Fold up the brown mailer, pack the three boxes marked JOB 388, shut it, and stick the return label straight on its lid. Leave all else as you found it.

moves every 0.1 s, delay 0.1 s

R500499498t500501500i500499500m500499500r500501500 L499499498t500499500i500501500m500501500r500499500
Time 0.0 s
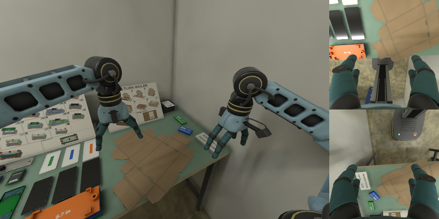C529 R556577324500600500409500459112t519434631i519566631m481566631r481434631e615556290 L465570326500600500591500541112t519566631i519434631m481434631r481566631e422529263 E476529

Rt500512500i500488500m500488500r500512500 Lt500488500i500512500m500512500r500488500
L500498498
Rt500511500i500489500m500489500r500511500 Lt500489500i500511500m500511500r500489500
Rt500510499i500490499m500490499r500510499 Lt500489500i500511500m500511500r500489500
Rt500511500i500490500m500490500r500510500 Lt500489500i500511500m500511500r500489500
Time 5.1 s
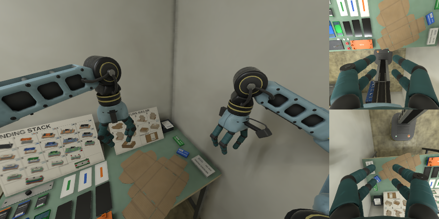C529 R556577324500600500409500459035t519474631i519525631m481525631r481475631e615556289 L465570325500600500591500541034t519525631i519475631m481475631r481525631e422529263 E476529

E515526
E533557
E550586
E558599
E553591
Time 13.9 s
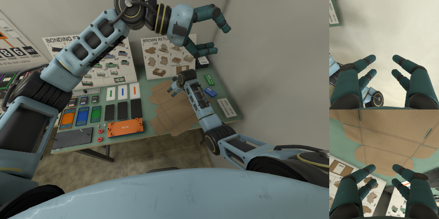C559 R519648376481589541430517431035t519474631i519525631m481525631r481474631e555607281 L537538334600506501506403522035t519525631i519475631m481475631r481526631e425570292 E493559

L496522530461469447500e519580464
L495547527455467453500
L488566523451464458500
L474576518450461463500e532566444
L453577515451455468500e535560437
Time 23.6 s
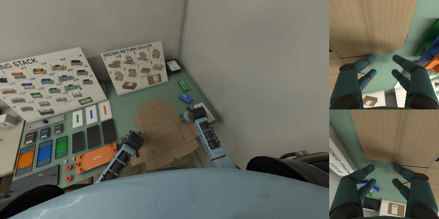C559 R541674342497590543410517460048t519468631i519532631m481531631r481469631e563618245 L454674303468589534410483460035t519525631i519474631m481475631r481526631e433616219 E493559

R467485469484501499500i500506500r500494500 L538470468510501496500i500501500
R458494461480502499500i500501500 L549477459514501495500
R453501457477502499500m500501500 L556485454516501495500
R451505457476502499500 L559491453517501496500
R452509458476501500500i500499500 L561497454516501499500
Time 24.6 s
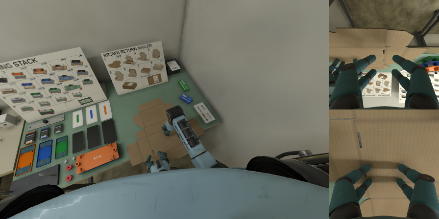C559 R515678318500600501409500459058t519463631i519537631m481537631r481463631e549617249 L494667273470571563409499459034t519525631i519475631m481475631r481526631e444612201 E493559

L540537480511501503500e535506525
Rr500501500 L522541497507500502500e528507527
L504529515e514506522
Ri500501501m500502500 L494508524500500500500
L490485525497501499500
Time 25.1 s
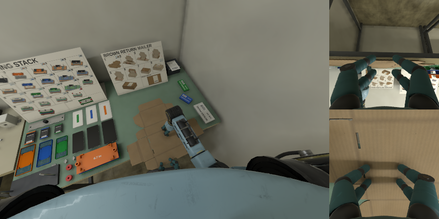C559 R514679319500600501409500459058t519462631i519536631m481536631r481462631e548617251 L506679270467561572409500459033t519525631i519476631m481475631r481526631e457614211 E493559

Ri500501501 L490470525495501498500
Rt500501501r500502500 L488464527493500497500i500498501
Ri500501501 L486466532491500496500i500497501
Rr500503500 L483474538490499495500i500496501
Rm500500501 L481484543488499494500i500496501
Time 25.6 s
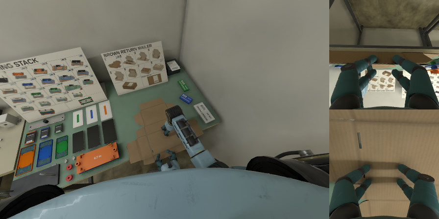C559 R514679319500600500409500459058t518463631i519537631m481537631r481463631e549617251 L502668280471570565409500460032t519525631i519478631m481475631r481526631e452615210 E493559

Rr500501500 L480496546487499494500i500494501
Rm500499500r500499500 L482503542487500494500
Rr500499500 L488505530i500494501
L493503517i500494502
Li500494502
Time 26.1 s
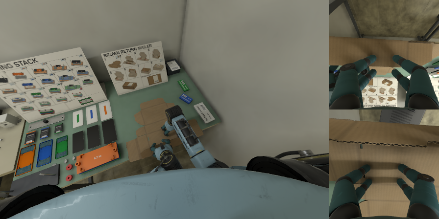C559 R514679319500600500409500459058t518463631i519537631m481538631r481463631e549617251 L497668292476580555409500460034t519525631i519476630m481475631r481526631e451616214 E493559

hold
hold
Rt501500500 Li500495501
L499500501t500503500i500492501m500497500r500503500
L498491491499502500500t500515500i500478499m500485500r500515500
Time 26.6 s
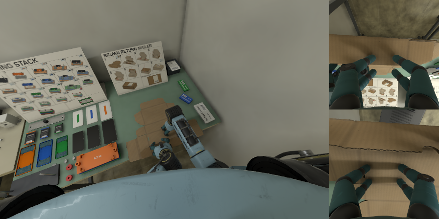C559 R514679319500600500409500459058t519463631i519537631m481537631r481463631e549617251 L496668293476581554409500460036t519526631i519474631m481474631r481526631e451616215 E493559

L495480478498505499500t500527500i500462497m500473500r500527500
L487470473494504494500t500535500i500448491m500464500r500536500
L478464475490500487500t500525500i500455489m500472500r500528500
Ri500499500 L467467483487494478500t500514499i500473492m500481499r500519499
R501506498t500499500 L460474490487490470500t500508499i500501502
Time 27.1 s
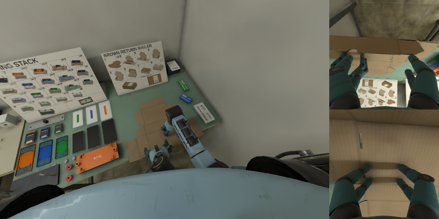C559 R514679319500600500409500459058t519463631i519538631m481537631r481463631e549617251 L491658285487587547408508461112t519563632i519419624m481438632r481563632e443614206 E493559

R500498494 L455482497488486464500t500504499i500513507
R498487488500501500500r500499500 L454487502489484461500i500515508
R493483474500503500500 L455490508489483459500i500510504
R488483459501505500500e507501469 L456492513489484459500
R486492453500505500500e510501468 L458494522489485459500
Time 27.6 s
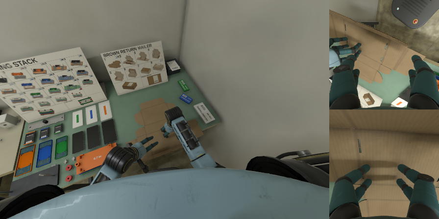C559 R513675313500600500408500461058t519463631i519537631m481537631r481463631e549617247 L476654284523591533429539442112t519566631i519433631m481434631r481566631e430608197 E493559

R487502456500504500500 L460497532489487459500
R491511470 L463500544489489459500
R495516484500502501500 L466502553489491460500
R499515492505501502500 L469503559489492461500
R501509496511500505500 L472504561489494462500
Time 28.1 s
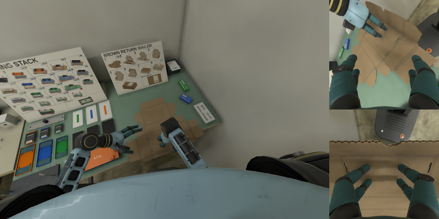C559 R509677301500600501406500465058t519463631i519537631m481537631r481463631e552617237 L461654299564572526467557425112t519567631i519434631m481434631r481566631e420609206 E493559

R503503495516500506500 L474505560489494463500
R504501495519500507500 L475506559490495464500
R504501494520500507500i500501500 L477507557490495466500
R503501495520500507500 L478509554491495468500
R503502495521500507500 L485515542492496475500
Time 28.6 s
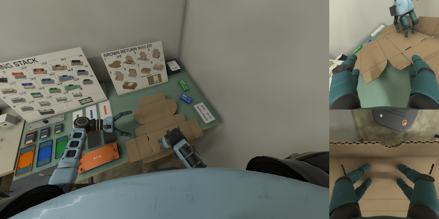C559 R510678299492597522406500465058t519463631i519537631m481537631r481463631e559616228 L451656322590536523501553415112t519567631i519434631m481434631r481566631e420614235 E493559

R502502495521500507500 L492525525495497485500
R502502496517499506500i500500501 L499526509
R501502497511499504500 L501519501
Rm500501500
hold
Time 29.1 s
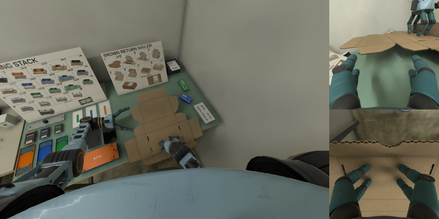C559 R510678298483589543406499465058t519463631i519537631m481537631r481463631e568613218 L448663331595520525513548413112t519567631i519434631m481434631r481566631e421607261 E493559

R501501500
Ri500501501
hold
hold
hold
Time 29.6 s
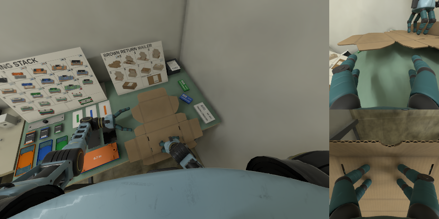C559 R510678298483588543406499465058t519462631i519537631m481537631r481463631e568612218 L448664331595521525512547413112t519567631i519434631m481434631r481566631e421607261 E493559

Ri500501501 L501501500
hold
hold
Ri500502500 L501500499
L501499499
hold
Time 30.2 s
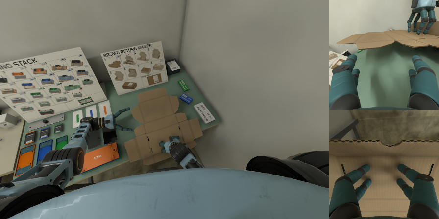C559 R510678298483588543407499464058t519462631i519537631m481537631r481463631e568612218 L448664331595521525512547413112t519567631i519434631m481434631r481566631e421607262 E493559

hold
L514500505
L528500510
L540499515500501500500
L544499516
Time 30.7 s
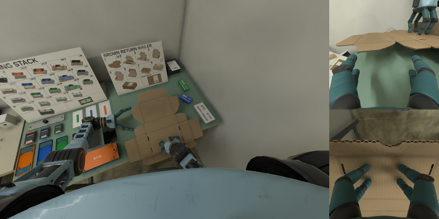C559 R510678298483588543407499464058t519462631i519537631m481537631r481463631e569612218 L453664332595521524512547413112t519567631i519434631m481434631r481566631e424608262 E493559

L545499517
L543499516
R499501500499501499500 L531495511
R497502501497502498500e488502502 L518491504
R497502502492502496500
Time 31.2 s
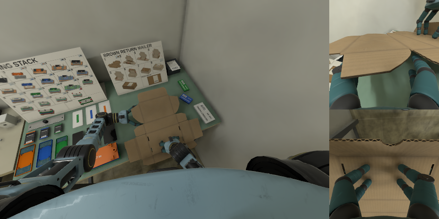C559 R510678298483589543406499465058t519462631i519537631m481537631r481463631e567613218 L468663338595521524511547413112t519567631i519434631m481434631r481566631e431608264 E493559

R497503503488501494500 L502497499
R497503505484501493500m500501501 L500502499
R498504506482501493500 L500505500t500499500
R498505506481501492500i500499500r500501500 L501508499
R499507506480500492500m500503502 L501510498
